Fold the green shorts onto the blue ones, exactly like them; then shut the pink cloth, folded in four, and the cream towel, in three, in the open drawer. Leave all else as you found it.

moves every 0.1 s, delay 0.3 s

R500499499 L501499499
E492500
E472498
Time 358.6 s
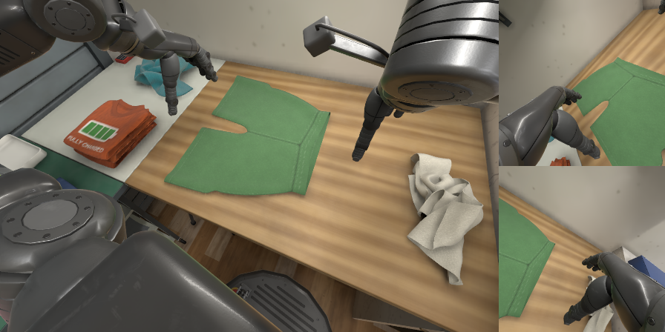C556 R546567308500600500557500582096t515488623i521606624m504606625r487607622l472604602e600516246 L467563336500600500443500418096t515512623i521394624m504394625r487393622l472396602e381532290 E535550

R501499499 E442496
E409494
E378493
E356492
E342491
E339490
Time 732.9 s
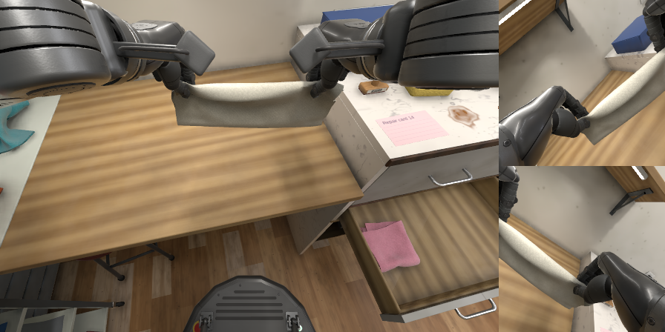C556 R529552324495595531485469594001t516535625i522550626m504551627r487547622l472549609e613509270 L474553324505595531486531406001t515464625i522448626m505448626r487452622l472451609e393541287 E500548

hold
B497494497
B491483492
B484470486
B479460481
B474451477
B470446474
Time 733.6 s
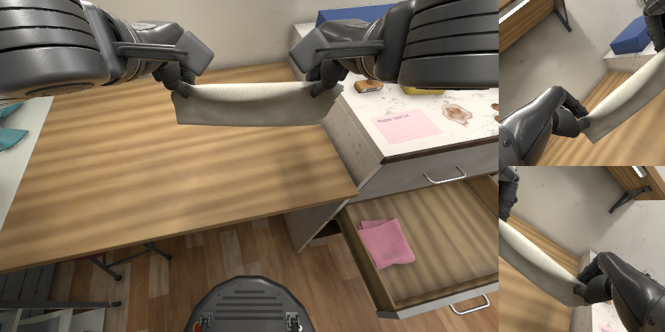C557 R529552324496595530485469594001t516535625i522550626m504551627r487547622l472549609e615509269 L475553324506595531486531406001t516464625i522448626m505448626r487452622l472451609e396540286 E500548

B468443473
B469443473
B470444473
B472449475
B477459480
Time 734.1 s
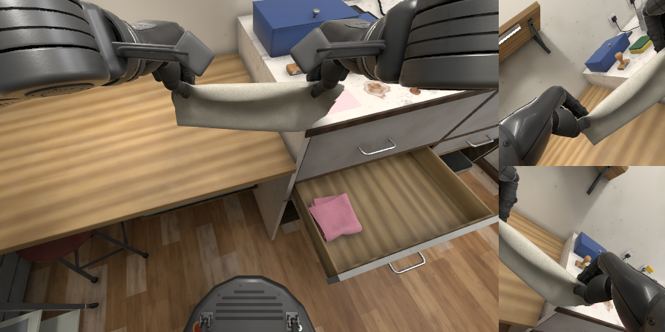C556 R529552324495595531485469594001t516535625i522550626m504551627r487547622l472549609e609509273 L474553324505595531486531406001t516464625i522448626m505448626r487452622l472451609e390541287 E500548

B483468485
B489479490
hold
hold
hold
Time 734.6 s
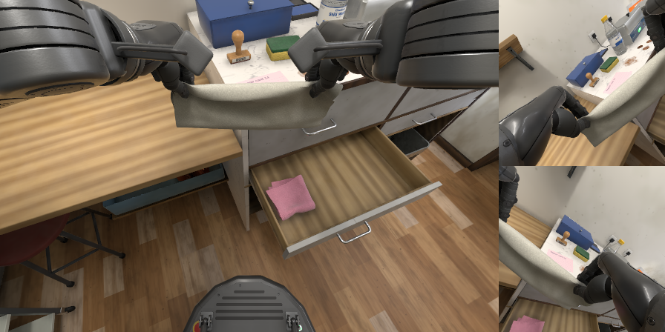C556 R528552325495595531485469594000t516535625i522550626m504551627r487547622l472549609e611509272 L473552324505595531486531406001t516464625i522448626m505448626r487452622l472451609e392541287 E500548

hold
hold
hold
hold
hold
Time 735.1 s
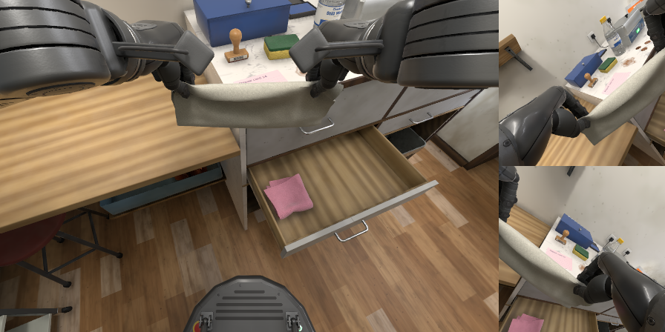C556 R529552324495595531485469594000t516535625i522550626m504551627r487547622l472549609e613509270 L474553324505595531486531406001t516464625i522448626m505448626r487452622l472451609e394541287 E500548

hold
hold
hold
hold
E500508
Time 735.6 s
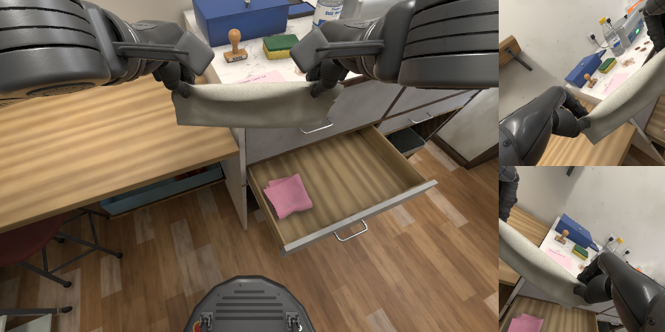C556 R529552324495595531485469594000t516535625i522550626m504551627r487547622l472549609e613509270 L474553324505595531486531406001t516464625i522448626m505448626r487452622l472451609e394541287 E500548

E500528
E500550
E500558
E500546
hold
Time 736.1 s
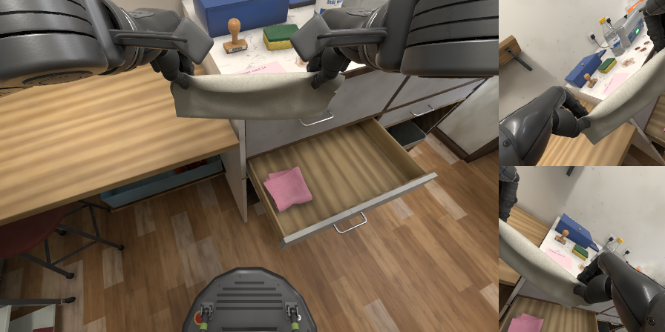C561 R529551326495595531485469594000t516535625i522550626m504551627r487547622l472549609e613507272 L474551326505595531486531406001t516464625i522448626m505448626r487452622l472451609e394539289 E500553

hold
hold
hold
hold
hold
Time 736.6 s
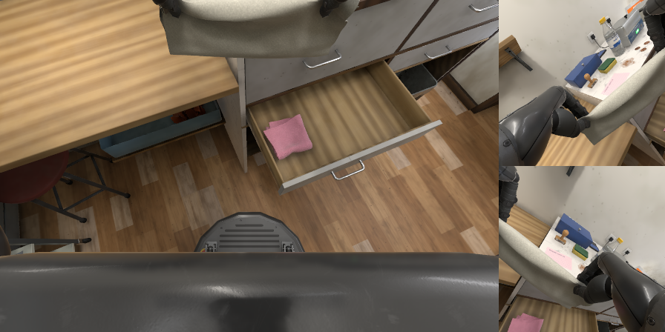C570 R529548330495595531486469594000t516535625i522550626m504551627r487547622l472549609e613504276 L474548330505595531486531406001t516464625i522448626m505448626r487452622l472451609e394536293 E500562

hold
B502494499
B506484498
B512471496
B516459495
B520449493
B522442492
B524438491
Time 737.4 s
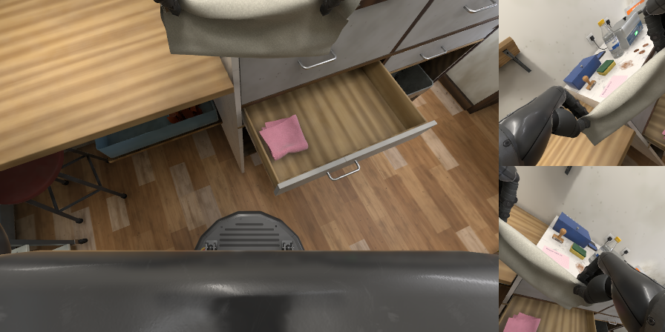C570 R530548330496595531486469594000t516535625i522550626m504551627r487547622l472549609e615504276 L475548330505595531486531406001t516464625i522448626m505448626r487452622l472451609e396536294 E500562

B523437492
B523440492
B521446493
B518454494
B514463495
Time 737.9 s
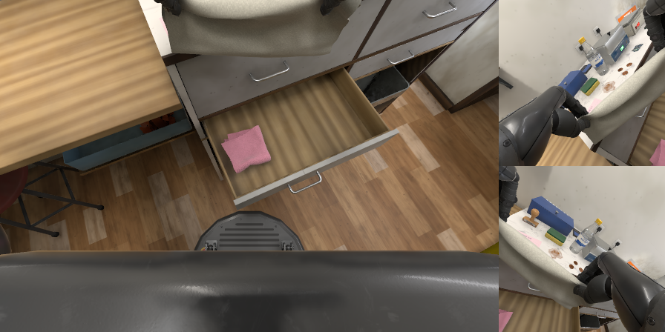C570 R529548330495595530486469594000t516535625i522550626m504551627r487547622l472549609e616504276 L474548330505595531485531406001t516464625i522448626m505448626r487452622l472451609e396536294 E500562

B509475497
B504488498
hold
hold
hold
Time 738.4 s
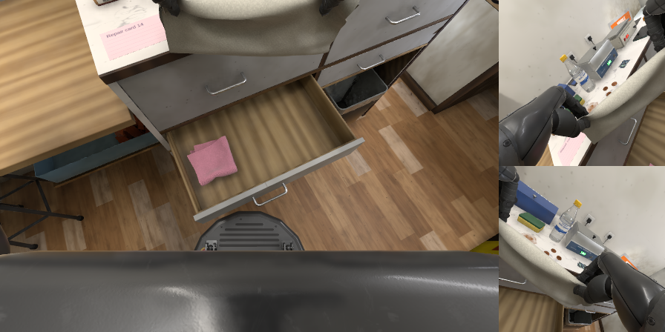C571 R528548329495595531486469594000t516535625i522550626m504551627r487547622l472549609e611504275 L474548329505595531485531406001t516464625i522448626m505448626r487452622l472451609e391536291 E500562

hold
hold
hold
hold
hold
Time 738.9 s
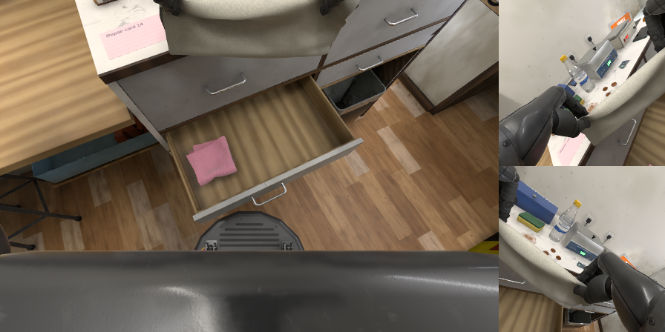C570 R529548330495595531486469594000t516535625i522550626m504551627r487547622l472549609e613504276 L474548330505595531486531406001t516464625i522448626m505448626r487452622l472451609e394536292 E500562

hold
hold
hold
hold
hold
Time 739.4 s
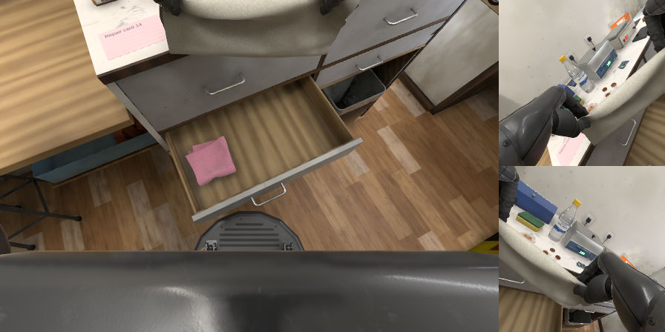C570 R529548330495595531486469594000t516535625i522550626m504551627r487547622l472549609e613504276 L474548330505595531486531406001t516464625i522448626m505448626r487452622l472451609e394536293 E500562

R500499499
L500499499
R501500500 L501500499
R503502501500499500500 L503502498500499500500
R506505502500498500500 L507505497500498500500
R510507503500497500500 L511507496500497500500
R513511505500496500500 L515510495500496500500
R516514507500494500500 L517514495500494500500e521497514
R516517508500494500500 L518517494500494500500e521492513
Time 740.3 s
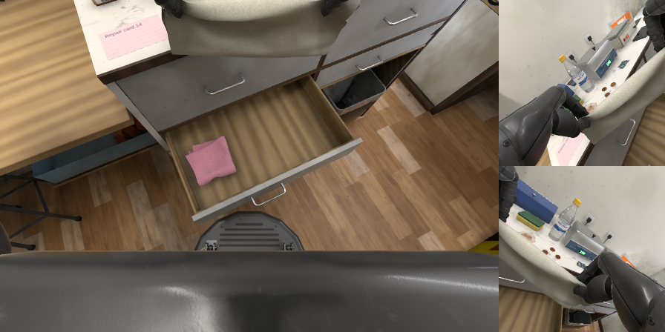C570 R531550331495595530484469594000t516535625i522550626m504551627r487547622l472549609e615506275 L477550329504595531488531406001t516464625i522448626m505448626r487452622l472451609e396537295 E500562

R517518509501494500500 L518518495500494500500e521488512
R515518508501494500500 L517518495500494500500e521487511
R514519508500493500500 L516519495500494500500e523485510
R512519507500493500500 L514519495500494500500e522486509
R511520507500494500500 L513520496500494500500e521489509
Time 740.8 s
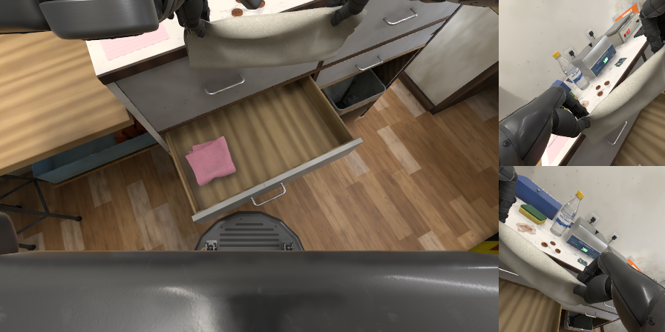C570 R538558335492595530475469592000t516535625i522550626m504551627r487547622l472549609e623516270 L485558327501595531497531405001t516464625i522448626m505448626r487452622l472451609e406533301 E500562

R509520507500494500500 L511520497500494500500e521491508
R507521507500494500500 L510521497500494500500e522490507
R506522506500494500500 L508522497500494500500e521490506
R505523506500495500500 L508523498500495500500e521490505
R504523506501496500500 L507523498500496500500e521492504
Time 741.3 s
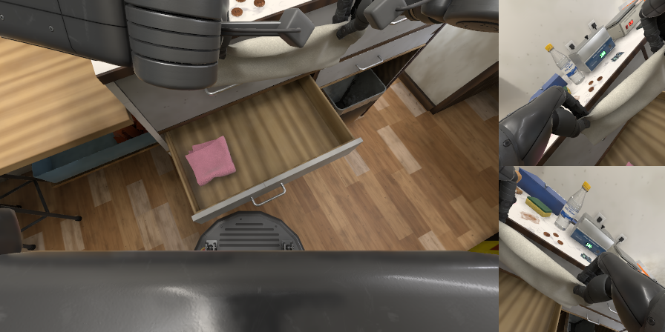C570 R543568339489595529465469588000t516535625i522550626m504551627r487547622l472549609e627523266 L491568326498595531506531405001t516464625i522448626m505448626r487452622l472451609e416528304 E500562

R504523505501496500500 L507524498500496500500e519493505
R503525505500496500500 L506526498500496500500e521495505
R503526505500497500500 L506526499500496500500e523494504
R503526506500497500500 L506526499500497500500e521496504
R502527505500496500500 L505527498500496500500e521504505
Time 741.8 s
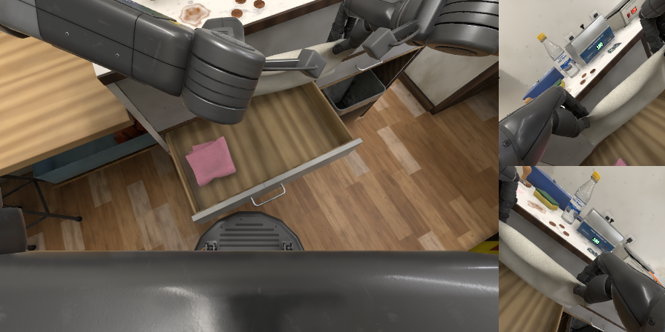C570 R545579341487595528459469586000t516535625i522551626m504551627r487547622l472549609e628529266 L494579325496595531512531406001t515464625i522448626m505448626r487452622l472451609e426524307 E500562

R502528505500496500500 L503528498500496500500e517513506
R500527506500496500500 L503528499500496500500e515518506
R500527506501497500500 L501527499500497500500e514519504
R499526506501497500500 L501527498500497500500e512520504
R498526505501497500500 L499527500501497500500e510520503
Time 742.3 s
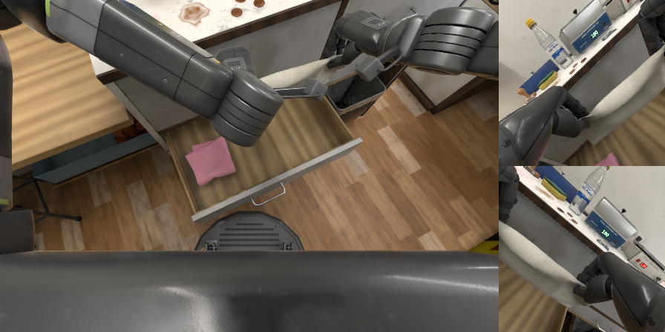C570 R547592344485595527454469583000t516535625i522551626m504551627r487547622l472549609e628534268 L497592325494595531518531407001t515464625i522448626m505448626r487452622l472451609e435526309 E500562

R497526506501497501500 L499527501501497500500e508519503
R496527506e496522507 L498527503501497500500e505524502
R496527507501498501500e496527505 L497527504501498500500e502526501
R496526507e496529504 L496527506502498500500e501524500
R496526508502498500500e495528503 L495527508502498500500e503520500
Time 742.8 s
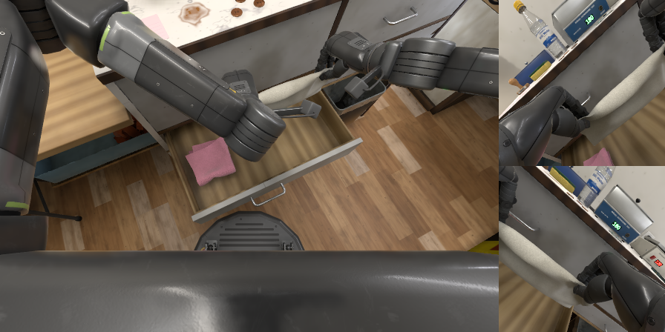C570 R546605348483595527450468580000t516535625i522551626m504551627r487547622l472549609e626541272 L497605325492595531523532408001t515464625i522448626m505448626r487452622l472451609e439536310 E500562

R496527507502498501500e494528503 L496528508e504518500
R495527508e493528503 L496528508501498500500
R495527509e491528503 L495527508e499522498
R494527510e489528504 L495527509e494527496
R495525509e489527504 L494525509e489530495
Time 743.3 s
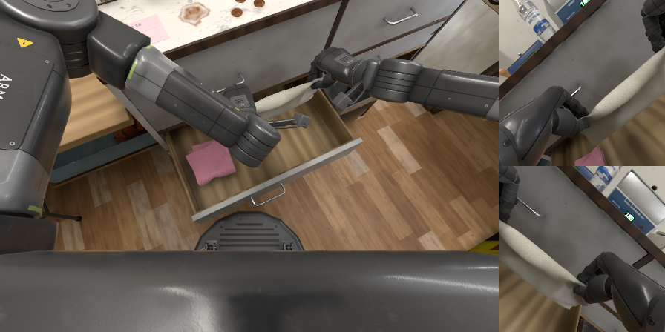C570 R544620352481594528448466578000t516535625i522551626m503551627r487547622l472549609e623554273 L495620329491594532526534409001t515464625i522448626m505448626r487452622l472451609e440546310 E500562

R495521508e490524503 L495522508e488529494
R497515506e492518501 L496515506e491521495
R497509504e494513501 L497510504
R498504502e496508500 L498504502
Re498504500
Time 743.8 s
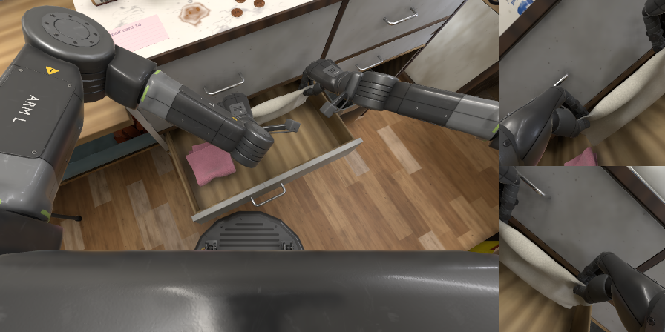C570 R542631356481594528448466578000t516535625i522551626m503551627r487547622l472549609e619566275 L494631333490594533526534410001t515464625i522448626m505448626r487452622l472451609e436558308 E500562

hold
hold
hold
hold
hold
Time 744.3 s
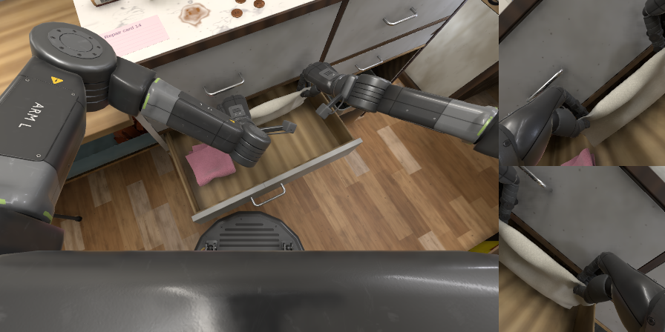C570 R542633357481594528448466578000t516535625i522551626m503551627r487547622l472549609e618568275 L493633334490594533526534410001t515464625i522448626m505448626r487452622l472451609e436560308 E500562

R498498499
hold
R498499500500499500500
hold
hold
hold
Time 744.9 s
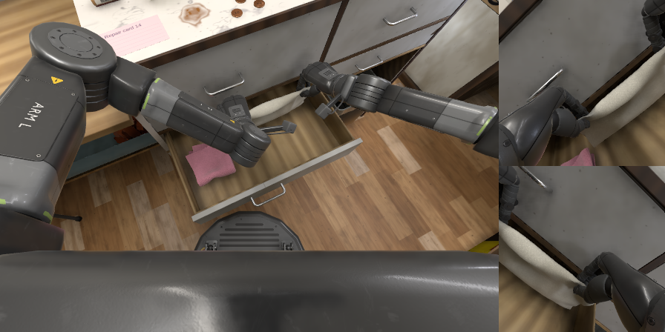C570 R541633357481594528448466578000t516535625i522551626m503551627r487547622l472549609e618568275 L493633334490594533526534410001t515464625i522448626m505448626r487452622l472451609e436560308 E500562

R500498499
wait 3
R499499499
R500501499 L500501499
R500503499e499507497 L500503499
R501506498 L500507498
R502508497 L501509497e500514497
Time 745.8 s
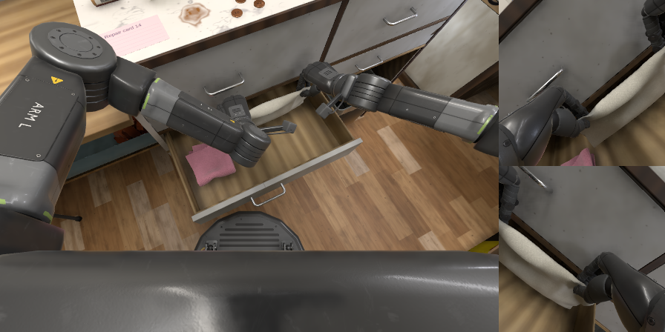C570 R541633357480594528447466578000t516535625i522551626m503551627r487547622l472549609e618568275 L493633334490594533526534410001t515464625i522448626m505448626r487452622l472451609e436560308 E500562

R504510496501500499500 L502511496e499518495
R505511495e500511492 L503511494e500519494
R505511491500500499500e501512489 L504510492
R505509489e502512488 L505510488
R505508486499500499500e504511487 L505508486499500500500
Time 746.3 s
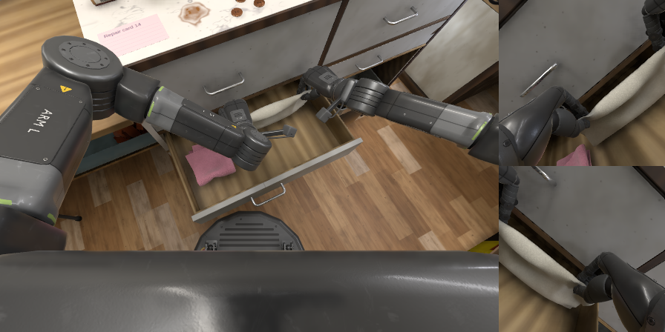C570 R543638356481594529447466578000t516535625i522551626m503551627r487547622l472549609e618572273 L494638333490594533526534410001t515464625i522448626m505448626r487452622l472451609e436566306 E500562

R505507486e504508488 L505507486
R505507486498500499500e504504490 L505507486498500499500
R505507487 L505508487498500499500
R505507487498500499500 L505508487498500499500
R505508487 L504508488498500499500
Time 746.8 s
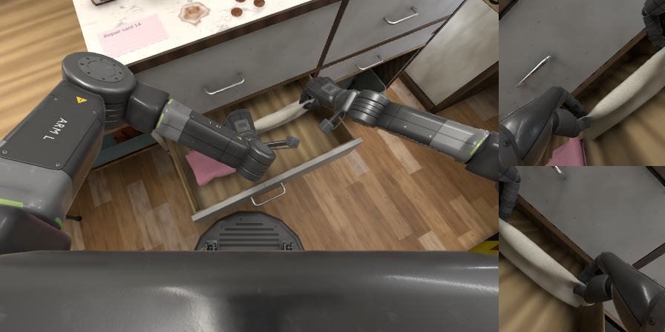C570 R546642350482595527447468578000t516535625i522551626m503551627r487547622l472549609e619576267 L497642327491594531526533409001t515464625i522448626m505448626r487452622l472451609e439570305 E500562

R505507488498500498500 L505508488498500499500
R504508488498500498500 L504507489498500499500
R504508489498500498500 L505507489498500499500
R504508489498500499500 L504508489497500499500
R504508489498500498500 L504509489497500499500
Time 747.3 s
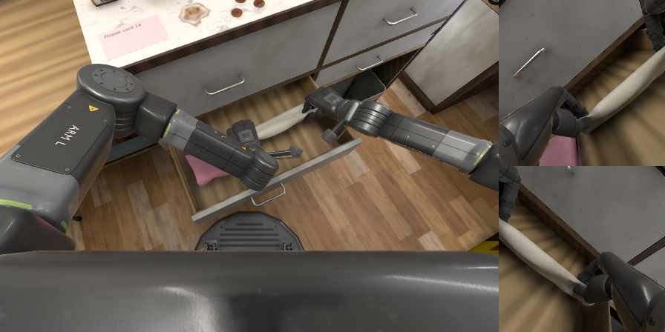C570 R548646345484596524446471579000t516535625i522551626m503551627r487547622l472549609e621577263 L499647322492596528526529408001t515464625i522448626m505448626r487452622l472451609e441574303 E500562

R504508489497499498500 L503509490497500499500
R504509490497499498500 L504509490497500499500
R504509491497500498500 L504509491497499499500
R503508492 L503508492e506504498
R502506493498500499500 L502507493498500500500
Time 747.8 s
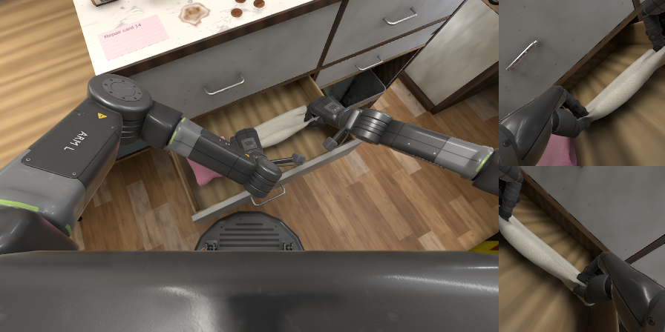C570 R551651340487597520445476580000t516535625i522551626m504551627r487547622l472549609e622577262 L502651317493597524527524407001t515464625i522448626m505448626r487452622l472451609e443578302 E500562

R501504495499500499500 L501504495
R501503497499500499500 L501502497498500499500
R500501498
hold
hold
